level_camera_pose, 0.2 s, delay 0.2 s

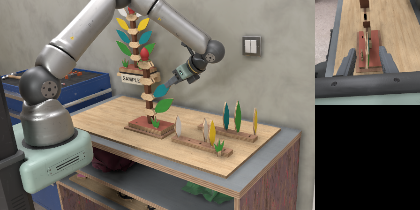R 26 365 1269, -63 58 52, 64 0 77, 42. Base. Camera 593, -3 33 94, 100 8 0
R506591567437558552564500577042 B500500500

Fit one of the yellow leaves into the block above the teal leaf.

R513589559434567534547500588042
